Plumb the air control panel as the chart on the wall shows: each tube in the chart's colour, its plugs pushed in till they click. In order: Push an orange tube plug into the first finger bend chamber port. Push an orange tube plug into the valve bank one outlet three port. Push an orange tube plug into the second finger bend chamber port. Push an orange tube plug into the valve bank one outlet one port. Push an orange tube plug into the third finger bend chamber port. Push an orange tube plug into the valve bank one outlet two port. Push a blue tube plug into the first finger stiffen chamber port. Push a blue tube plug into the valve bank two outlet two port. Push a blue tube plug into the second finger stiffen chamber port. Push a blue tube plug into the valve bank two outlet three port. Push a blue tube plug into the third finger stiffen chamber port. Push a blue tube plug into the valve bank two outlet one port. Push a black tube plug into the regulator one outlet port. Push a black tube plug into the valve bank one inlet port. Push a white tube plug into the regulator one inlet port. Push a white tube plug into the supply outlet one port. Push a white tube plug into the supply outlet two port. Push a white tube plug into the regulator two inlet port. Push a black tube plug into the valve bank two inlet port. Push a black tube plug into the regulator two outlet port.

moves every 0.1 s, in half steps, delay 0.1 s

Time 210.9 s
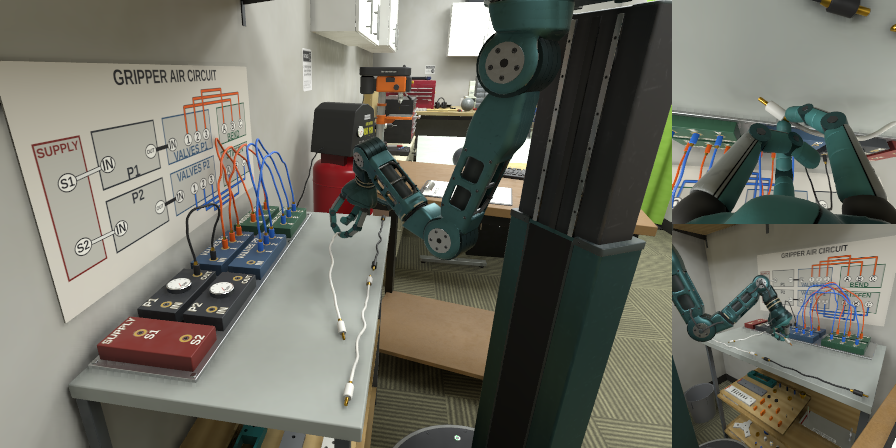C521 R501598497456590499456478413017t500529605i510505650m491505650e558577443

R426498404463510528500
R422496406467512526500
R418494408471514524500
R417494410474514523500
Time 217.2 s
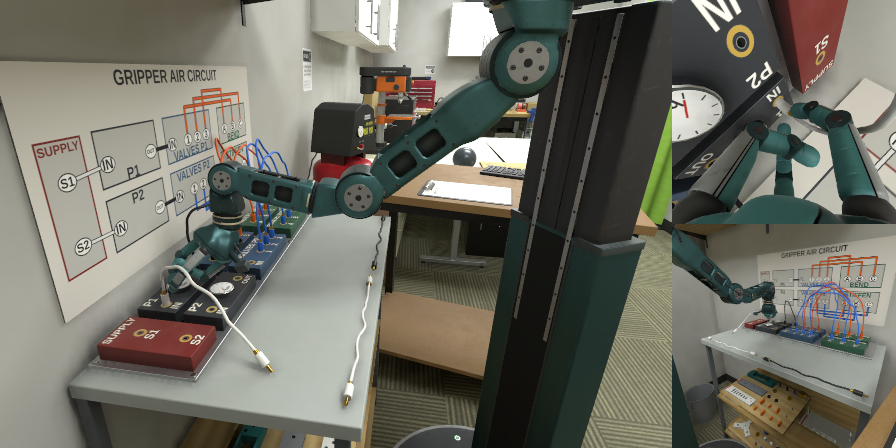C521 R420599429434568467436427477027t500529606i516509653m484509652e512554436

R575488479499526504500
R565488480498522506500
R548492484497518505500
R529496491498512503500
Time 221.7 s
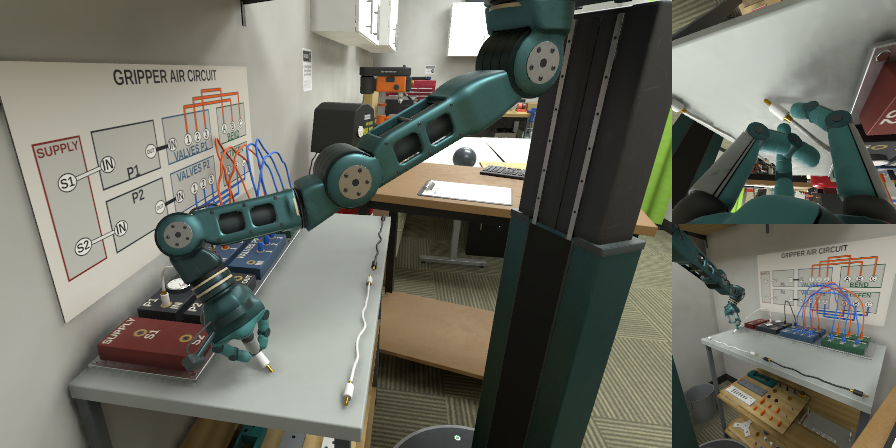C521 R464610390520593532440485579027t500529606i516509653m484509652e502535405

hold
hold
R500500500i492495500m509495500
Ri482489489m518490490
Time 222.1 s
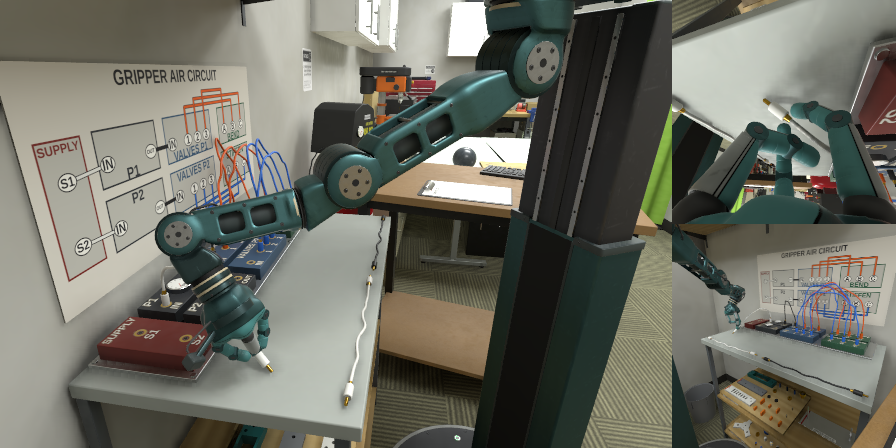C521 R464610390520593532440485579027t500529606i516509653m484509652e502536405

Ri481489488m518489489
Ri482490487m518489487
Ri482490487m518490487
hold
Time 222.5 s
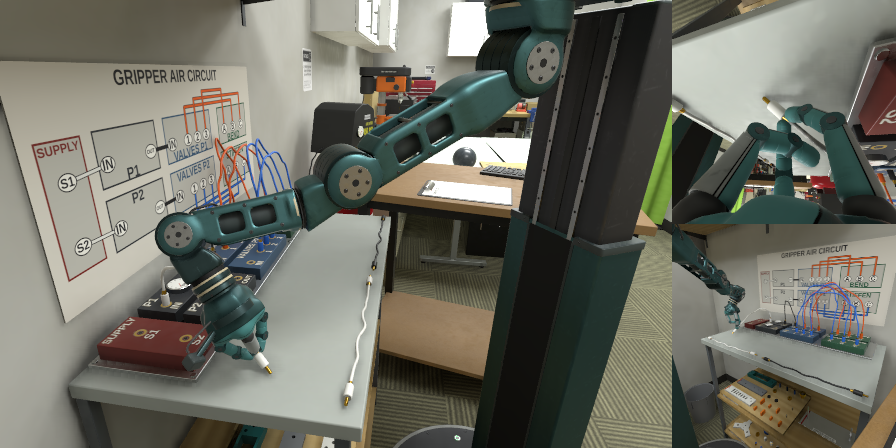C521 R464610390520593532440485579017t500529607i509505650m491505650e502536405

Rt500500499
Rt500500498
hold
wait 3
R484482491497504508500
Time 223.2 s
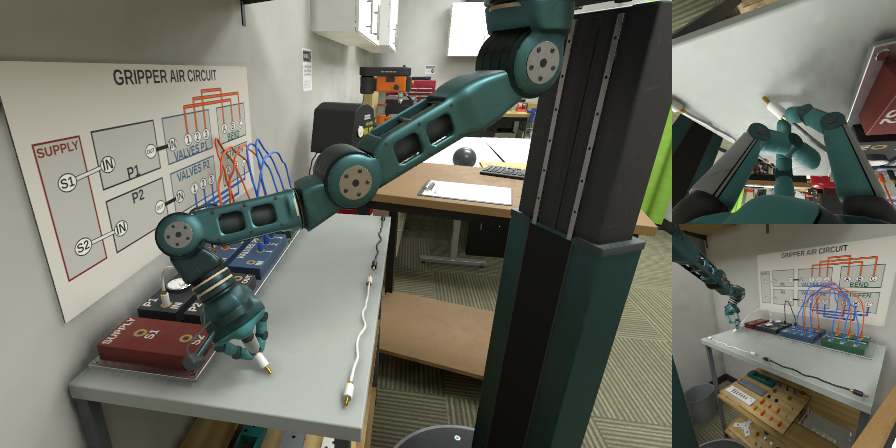C521 R464610390520593532440485579016t500529604i509505650m491505650e502536405

R466462486497504515500
R444440485497492525500
R429428490500480532500
R422428497503468534500
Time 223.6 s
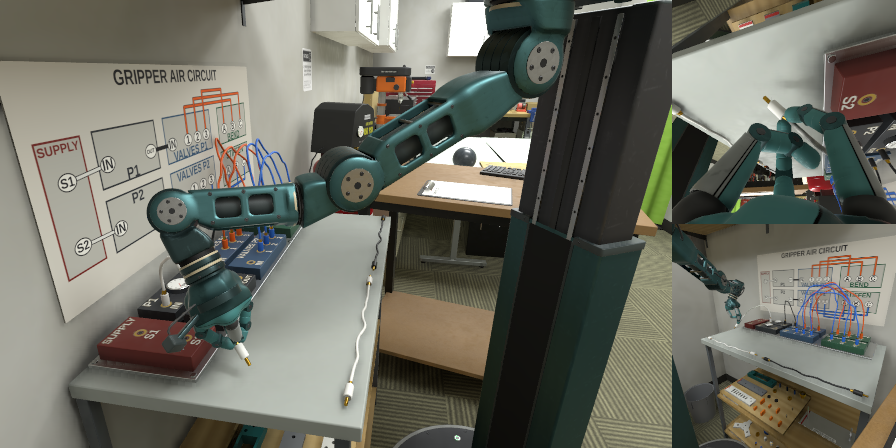C521 R452599388502595531439477576016t500529605i509505650m491505650e503537404

R421438505506462533500
R424452515508458535500
R429466521508458535500
R438480525506458533500
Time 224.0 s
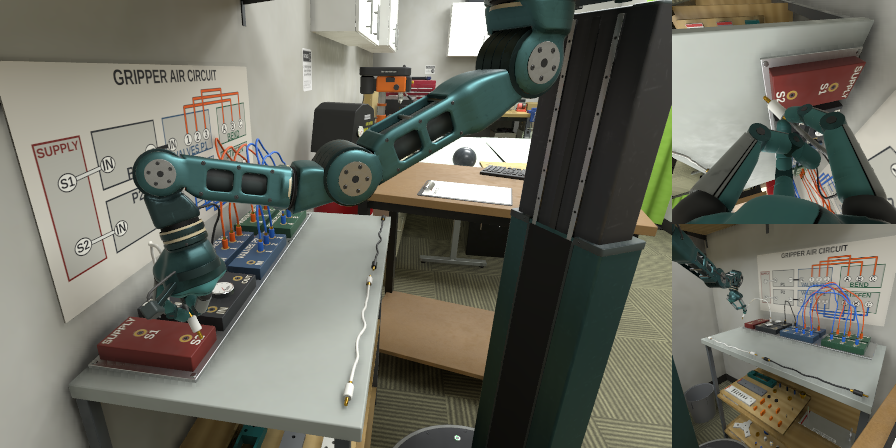C521 R435588390470590531428458555016t500529604i509505650m491505650e502535404

R446492528506458533500
R454500531506458533500
R457506531506458533500
R458510532505458535500
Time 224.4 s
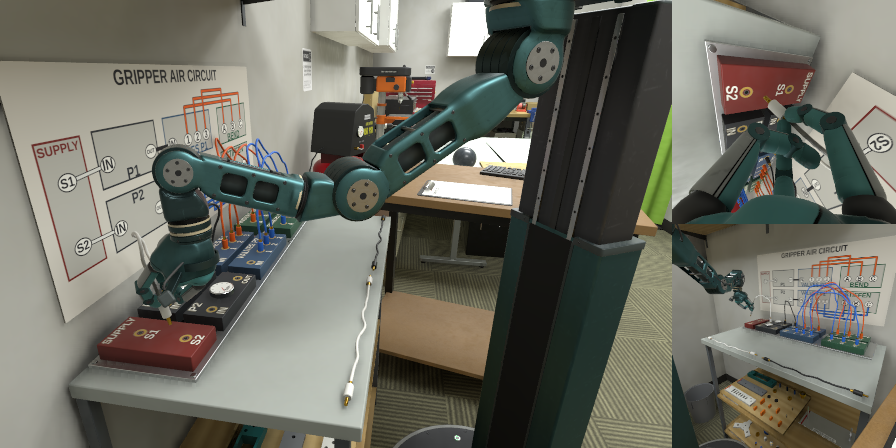C521 R424587396442579520428438531016t500529605i509505650m491505650e507544408

R460514533503458534500
R459520530504462529500
R459526527503468527500
R463530518502480518500
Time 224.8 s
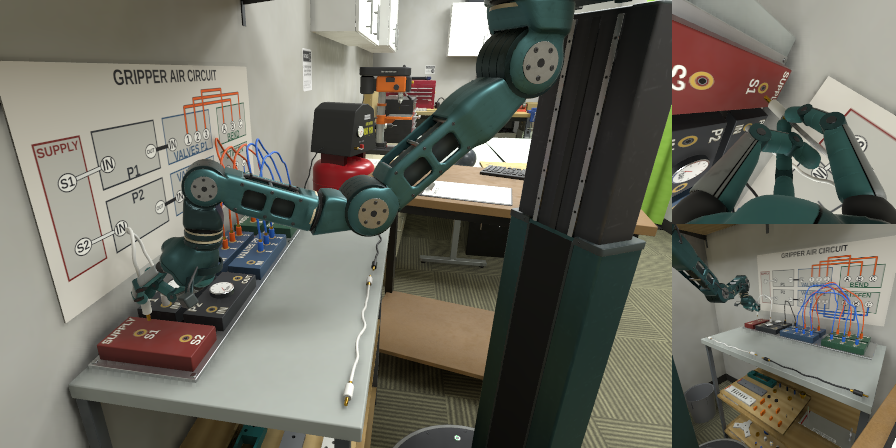C521 R416590401424565505436424512016t500529604i509505650m491505650e511551414

R473530508501490508500
R484518501
hold
hold
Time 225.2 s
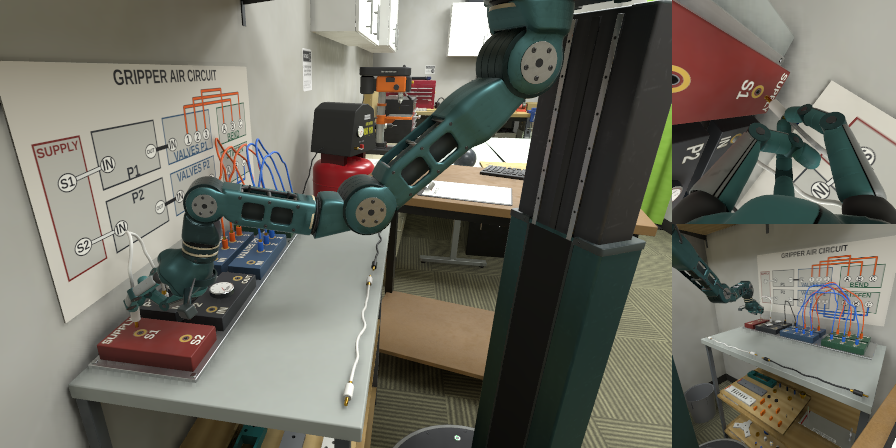C521 R411595403420560500440421507016t500529604i509505650m491505650e511551416

hold
hold
hold
R500508497506496495500
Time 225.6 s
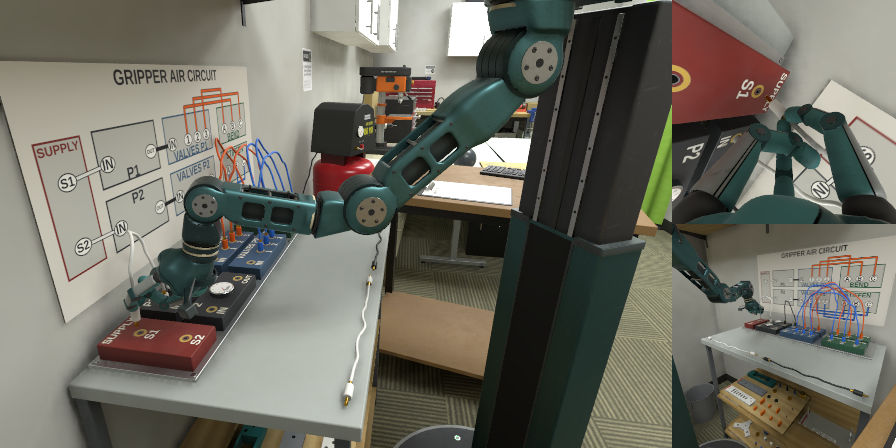C521 R411595403420560500440421507016t500529605i509505650m491505650e511552416

R502512497510492490500
R502512497507494493500
R501512498
R500512500
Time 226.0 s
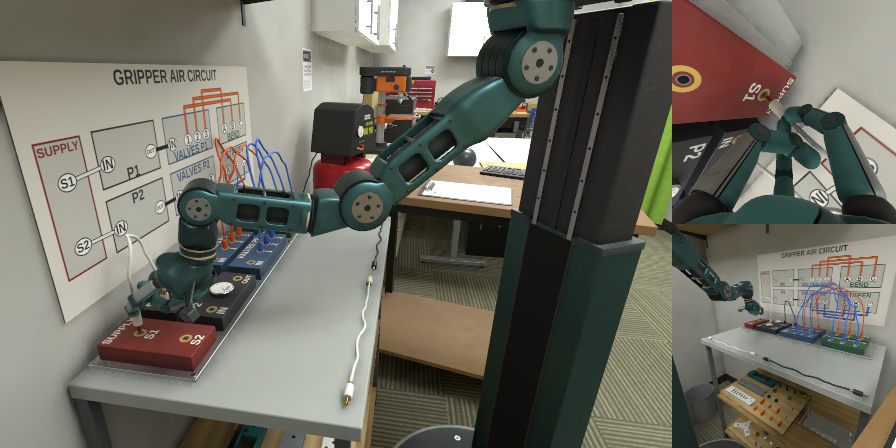C521 R411598402423564500436423501016t500529604i509505650m491505650e509549415

R500512500
R500516500
R500516500
hold
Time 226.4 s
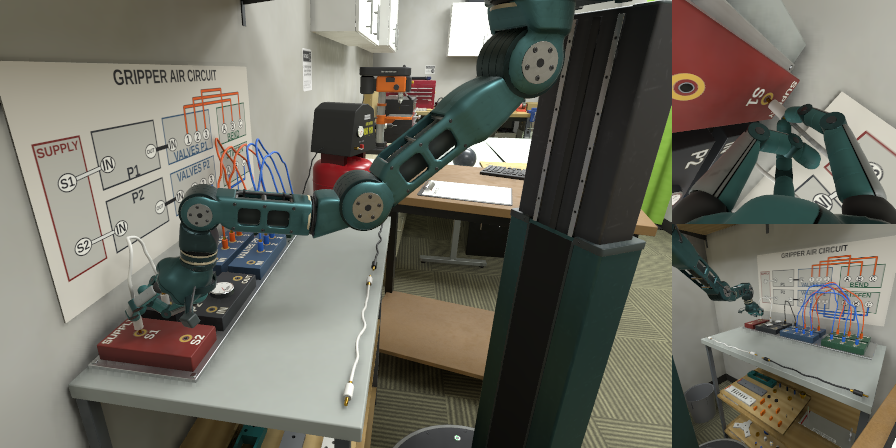C521 R411599402423563500437423501016t500529604i509505650m491505650e509549415

hold
R500506500
hold
hold
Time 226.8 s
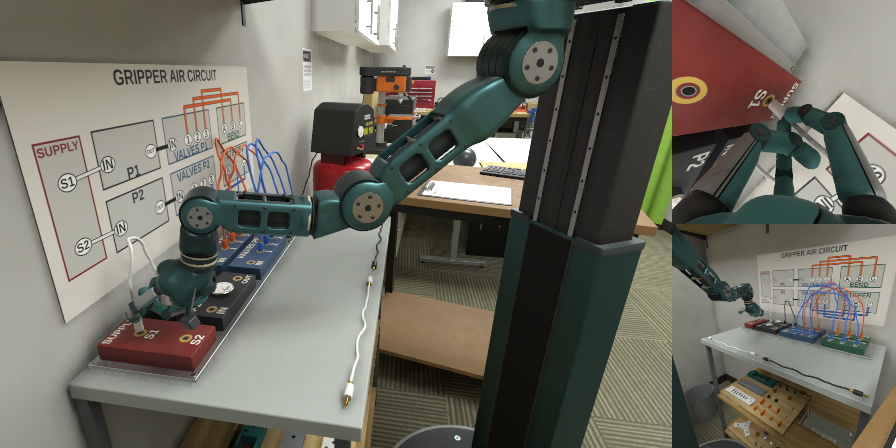C521 R411600402423563500437423501016t500529604i509505650m491505650e509549415

R500512500
R500518500
R503526500
R503534500
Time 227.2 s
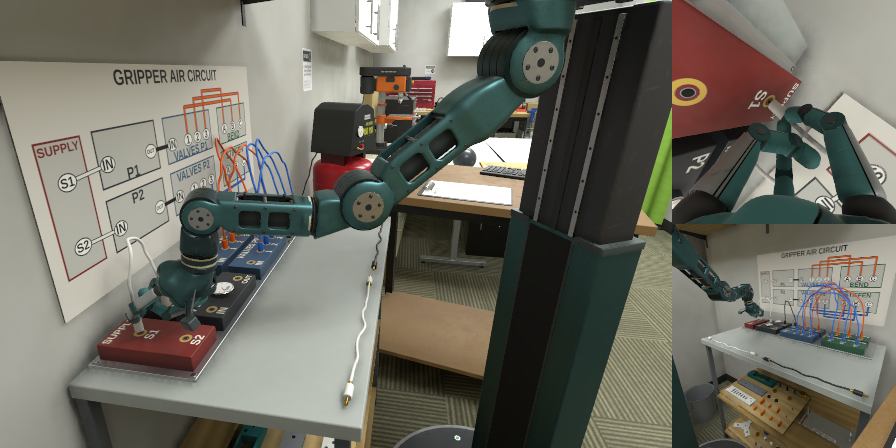C521 R411600402422563500437422501016t500529604i509505650m491505650e509549415

R503538500
R503540500t500500502
hold
R503530500t500500499
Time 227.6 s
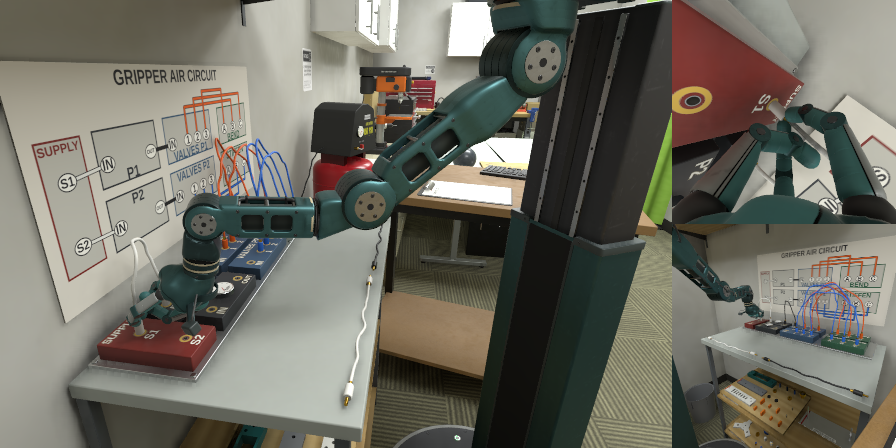C521 R411602402421561500439421501017t500529606i509505650m491505649e509549415

R503512500
R503494500t500500499
R500492500
hold
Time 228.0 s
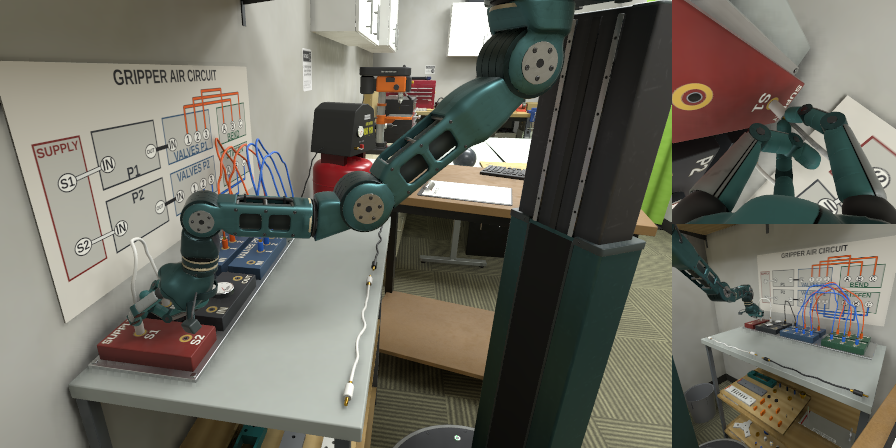C521 R411602402423564500436423501016t500529605i509505650m491505649e509550415

hold
R500494500
R500494500500500500500
Rt500500502i509505499m491505499
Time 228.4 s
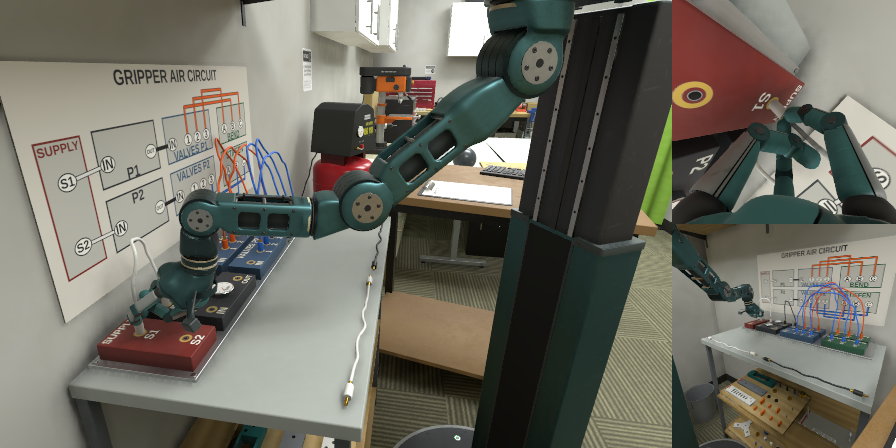C521 R411601402423564500436424501016t500529605i509505650m492505649e509549415

hold
Rt500500499i509505499m491505499
Ri508505501m492505501
Ri502501503m498501503
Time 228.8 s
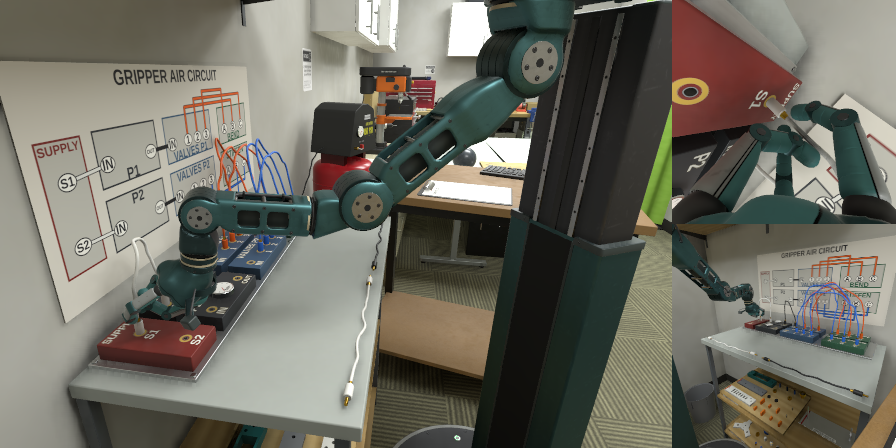C521 R411600402423564500436423501029t500529605i517510648m483510648e509549415

Ri498499503m501499503
Rt500500501m503498503
R500502500
Rt500500502i498499501m502499501
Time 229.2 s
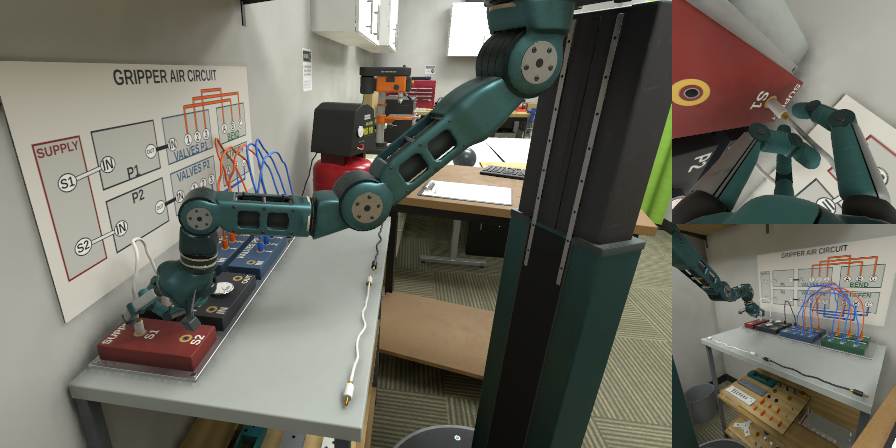C521 R411601402423564500436423501029t500529605i516509652m483510652e509549415

hold
hold
hold
R522492496497502498500
R548484490492508494500
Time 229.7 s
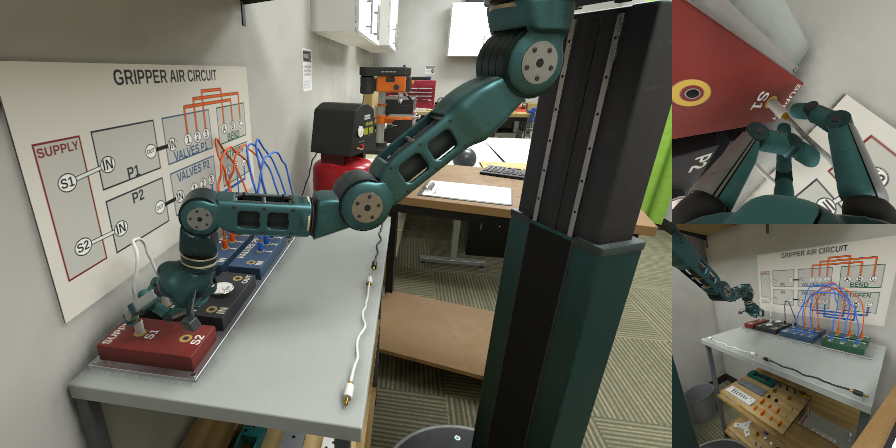C521 R412601402423564500436423501027t500530606i515509653m484509652e510551415

R574480481482520487500
R584480474474530482500
R584486471469534478500
R576492472466536476500
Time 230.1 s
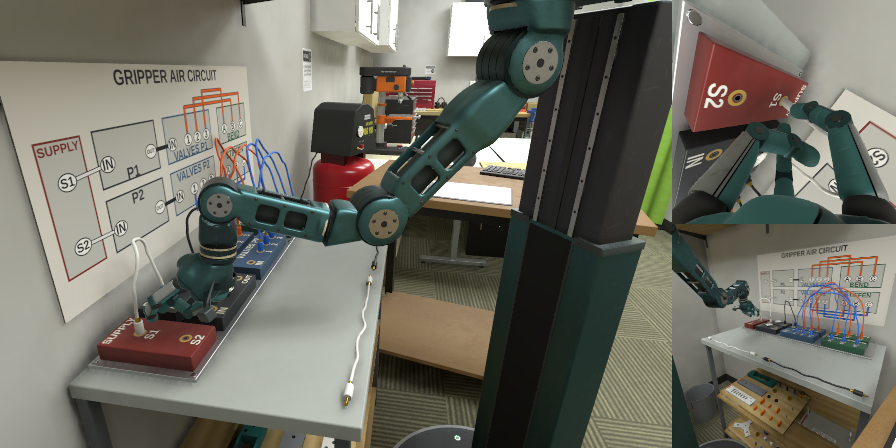C521 R427597398430572502431432523027t500529607i515509653m484509652e519559415

R570496476466536476500
R570498480466536476500
R570500483466536476500
R568502487466536476500
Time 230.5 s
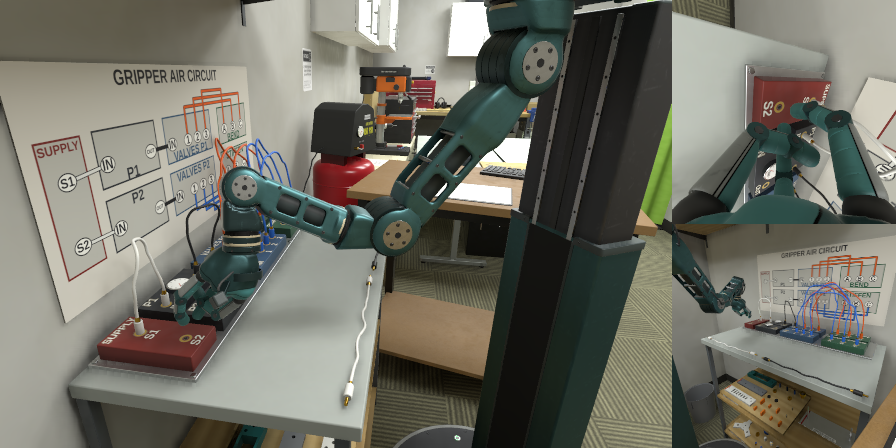C521 R443596393443582499431453555027t500530606i515509653m484509652e524564417

R570504488467536474500
R568504489468534473500
R570504490466534472500
R570504490467532470500
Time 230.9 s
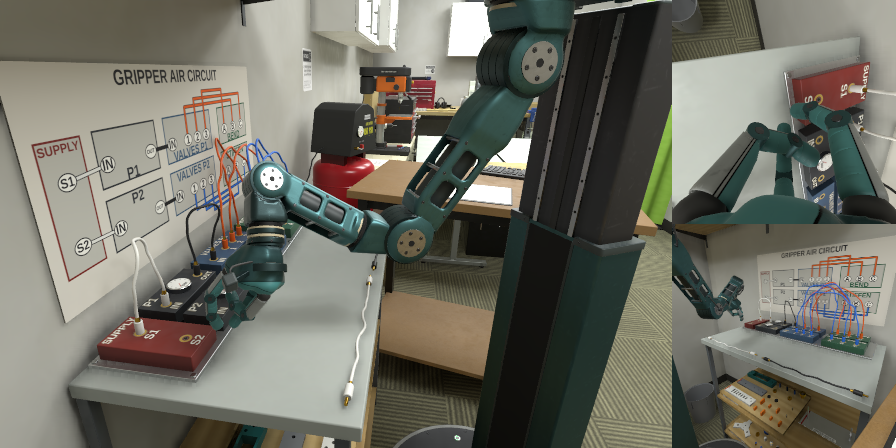C521 R458597390458591491443481580027t500529607i515509653m484509652e532569421

R573504490467532470500
R573504490467532470500
R571506489467532470500
R570508490467532470500
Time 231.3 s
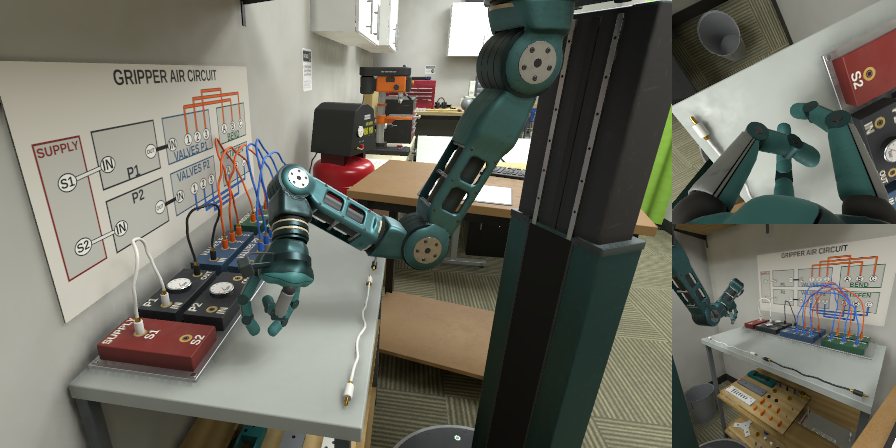C521 R474597388475594477463512592027t500530606i515509653m484509652e542574425

R570508490469532471500
R572508492469530471500
R573508490467530470500
R573510490466532472500
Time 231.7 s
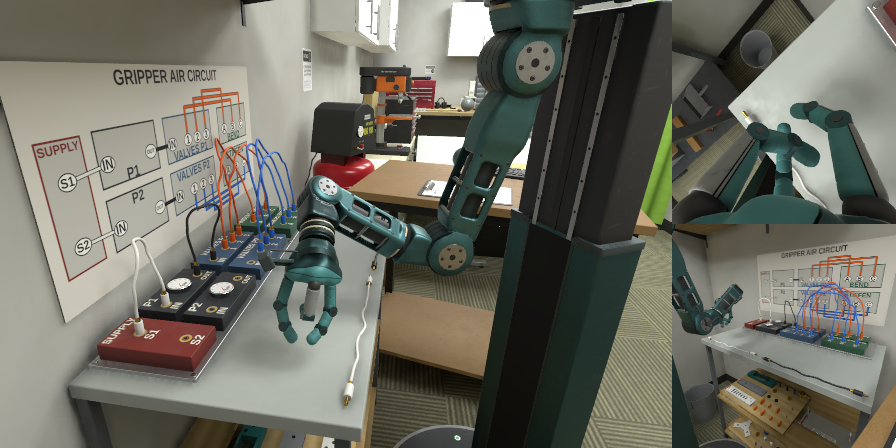C521 R489599385488591460490539592027t500530606i515509653m484509652e557578428

R566516490471530475500
R556522490476524478500
R540528489481516485500
R521532490490510490500
